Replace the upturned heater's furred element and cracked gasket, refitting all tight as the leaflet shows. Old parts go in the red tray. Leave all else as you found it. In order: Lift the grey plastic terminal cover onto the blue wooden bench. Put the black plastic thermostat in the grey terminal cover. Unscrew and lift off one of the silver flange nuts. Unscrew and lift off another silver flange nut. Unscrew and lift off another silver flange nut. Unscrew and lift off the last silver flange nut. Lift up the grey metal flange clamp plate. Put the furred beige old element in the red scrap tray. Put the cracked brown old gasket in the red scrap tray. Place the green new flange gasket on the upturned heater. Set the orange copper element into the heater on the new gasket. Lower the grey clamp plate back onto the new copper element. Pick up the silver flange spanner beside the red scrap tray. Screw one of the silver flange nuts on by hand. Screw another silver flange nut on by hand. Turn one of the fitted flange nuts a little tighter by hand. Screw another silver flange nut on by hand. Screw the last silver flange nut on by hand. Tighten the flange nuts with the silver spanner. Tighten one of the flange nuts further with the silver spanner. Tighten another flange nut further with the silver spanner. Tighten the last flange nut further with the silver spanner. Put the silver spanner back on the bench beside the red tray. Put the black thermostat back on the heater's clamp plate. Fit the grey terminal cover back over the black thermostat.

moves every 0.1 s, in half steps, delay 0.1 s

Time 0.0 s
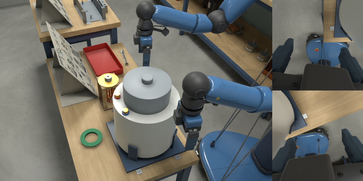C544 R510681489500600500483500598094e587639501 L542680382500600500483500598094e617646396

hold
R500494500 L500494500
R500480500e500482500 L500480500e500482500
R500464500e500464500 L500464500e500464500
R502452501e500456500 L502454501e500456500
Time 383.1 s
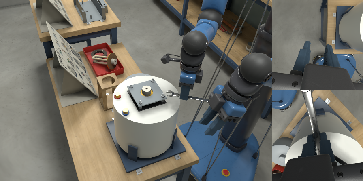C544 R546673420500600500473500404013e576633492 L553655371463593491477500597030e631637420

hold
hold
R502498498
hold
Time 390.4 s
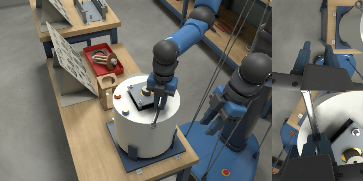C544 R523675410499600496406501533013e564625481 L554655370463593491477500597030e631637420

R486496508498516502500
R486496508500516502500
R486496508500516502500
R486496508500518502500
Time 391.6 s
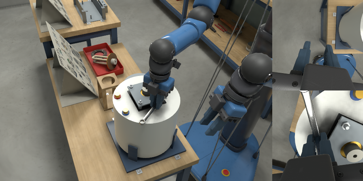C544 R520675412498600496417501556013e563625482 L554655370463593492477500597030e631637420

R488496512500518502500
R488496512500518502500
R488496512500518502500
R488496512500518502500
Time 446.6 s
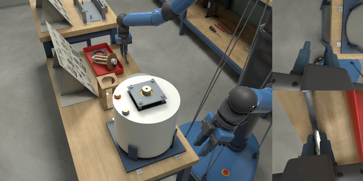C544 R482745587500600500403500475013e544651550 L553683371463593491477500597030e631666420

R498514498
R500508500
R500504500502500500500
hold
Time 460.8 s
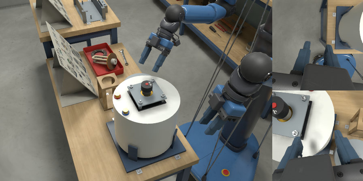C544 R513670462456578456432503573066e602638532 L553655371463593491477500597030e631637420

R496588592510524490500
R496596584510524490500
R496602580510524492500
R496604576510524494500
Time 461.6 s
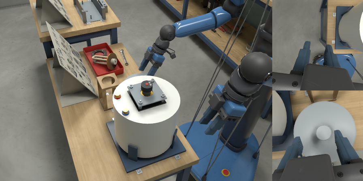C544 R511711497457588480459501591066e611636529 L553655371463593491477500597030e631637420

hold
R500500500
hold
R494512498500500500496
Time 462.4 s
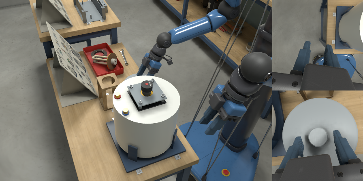C544 R508721498457588481461500592062e605637527 L553655371463593491477500597030e631637420

R494516496
R498504500
hold
hold
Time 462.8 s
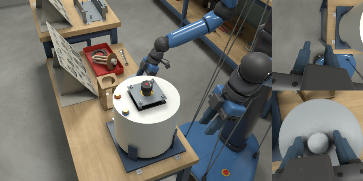C544 R506725497457588481461500592062e601638526 L553655371463593491477500597030e631637420

R500498500500500500460
R500500500500500500460
R500500500500500500460
R500500500500500500460
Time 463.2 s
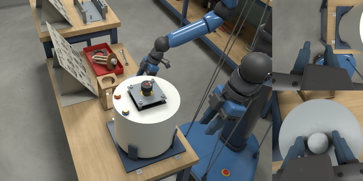C544 R506725497457588481461500592051e601638526 L553655371463593491477500597030e631637420

R500498500500500500460
R502498500500500500490
R500498500500500500490
R500500500500500500490
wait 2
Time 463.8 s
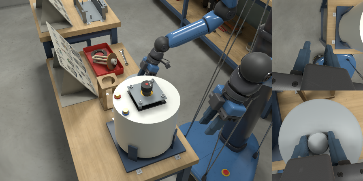C544 R506725497457588481461500592040e601638526 L553655371463593491477500597030e631637420

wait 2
R500460500
R500420498
R502400492500496500500
R502390484500490500500
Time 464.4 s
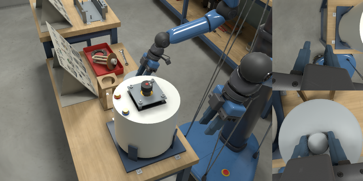C544 R506716497457588481461500592040e605638527 L553655371463593491477500597030e631637420

R502384478500486500500
R501382476500486498500
R502384478500488498500
R500382478500486500500
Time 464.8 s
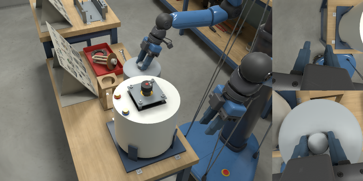C544 R507691493459589478453500588040e607637528 L553655371463593491477500597030e631637420

R501382474500486500500
R501382468500486500500
R503384460500484500500
R503388452500482500500
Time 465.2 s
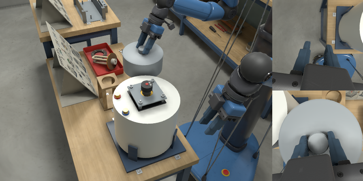C544 R507665487462589474444500583040e601638527 L553655371463593491477500597030e631637420

R503398436500482500500
R504412418498484500500
R506440400498486500500
R506466386498486500500
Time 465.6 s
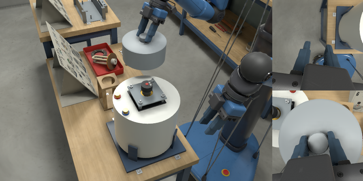C544 R508643473465589470435500576040e585639521 L553655371463593491477500597030e631637420

R507484378498484500500
R507492378498484500500
R507496382498486502500
R508500390498488502500
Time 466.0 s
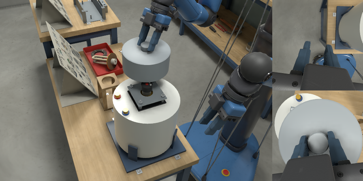C544 R510639447469589466427500568040e574637509 L553655371463593491477500597030e631637420

R506508418498492500500
R503518452498496500500
R502538480
R502556496
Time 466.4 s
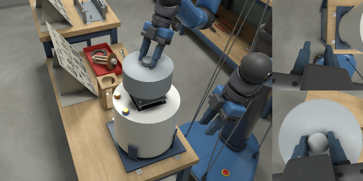C544 R511641429470588464423500563040e571635501 L553655370463593491477500597030e631637420

R500564502
R500560502
R500536500
hold
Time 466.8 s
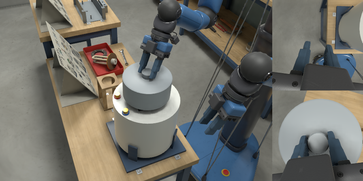C544 R511655429470588463423500563040e575636506 L553655371463593491477500597030e631637420

R502500500
hold
hold
hold
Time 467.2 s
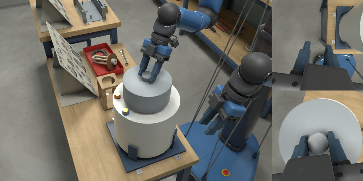C544 R511656429470588463423500563040e575637506 L553655371463593491477500597030e631637420

hold
hold
R500496500
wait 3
R500506502
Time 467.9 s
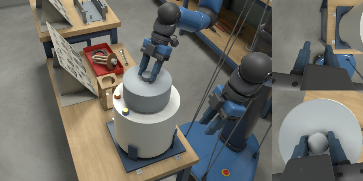C544 R511656429470588463423500563040e575637506 L553655371463593491477500597030e631637420

R500514500
R502516500
R502516500
R500514500
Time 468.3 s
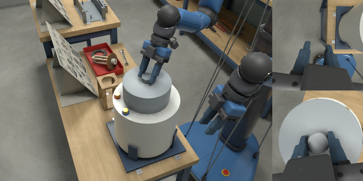C544 R511659429470588463423500563040e576637507 L553655371463593491477500597030e631637420

R500518502
R500524502
R500530500
R500530500
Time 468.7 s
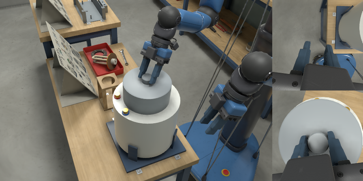C544 R511659429469587462422500563040e576637508 L554654371463592491477500597030e631637420

hold
R500520502
R500510502
R500502500
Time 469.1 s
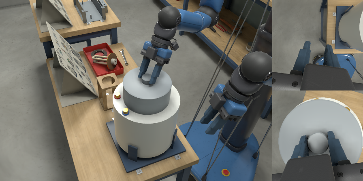C544 R511659429469587462422500563040e576637508 L554655371463593491477500597030e631637420

R500496500
R500494500
hold
hold
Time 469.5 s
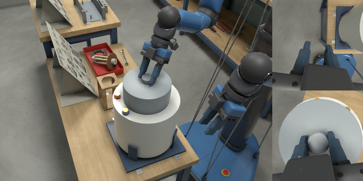C544 R511659429470588463422500563040e576637508 L553655371463593491477500597030e631637420

R500496500
R500498500500500498521
hold
hold
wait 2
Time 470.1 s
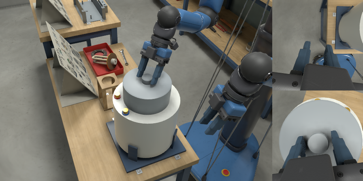C544 R511659428470588462422500563060e576637507 L553655371463593491477500597030e631637420

hold
R502498502
R508478510
R514460520
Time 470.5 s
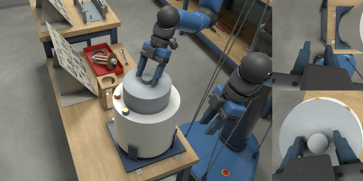C544 R511659429471588463422501563061e576637507 L553655371463593491477500597030e631637420

R515462526
R509468532500502502508
R501474554494506508500
R494478576486510514500
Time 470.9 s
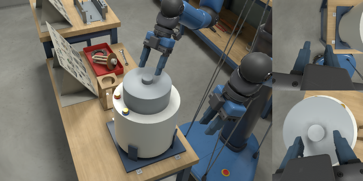C544 R513651434470588463423500563061e577637509 L553655371463593491477500597030e631637420

R492478594480512518500
R492476604480514518500
R492476600482512518500
R492480584484510516500
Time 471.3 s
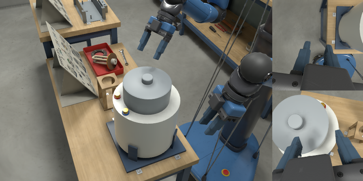C544 R512646454456578455428500570069e591639525 L553655371463593491477500597030e631637420

R495490548490506508500
R498498514
hold
hold
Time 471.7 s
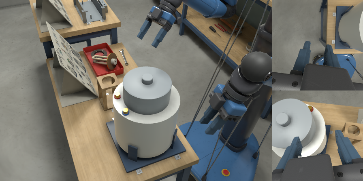C544 R511643466449571451432501573069e602638531 L554655371463593491477500597030e631637420

hold
hold
hold
hold
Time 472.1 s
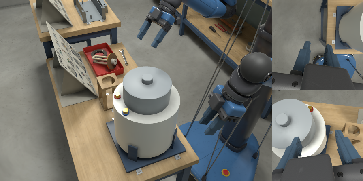C544 R511643466449571452432500573069e602638531 L553655371463593491477500597030e631637420

hold
hold
hold
hold
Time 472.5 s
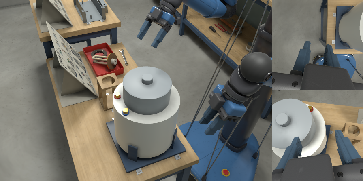C544 R511643466449571452432500573069e602638531 L553655371463593491477500597030e631637420

hold
hold
hold
hold
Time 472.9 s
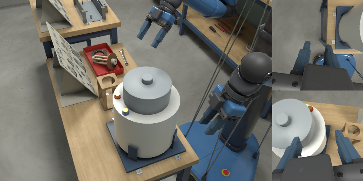C544 R511643466449571452432500573069e602638531 L553655371463593491477500597030e631637420

hold
hold
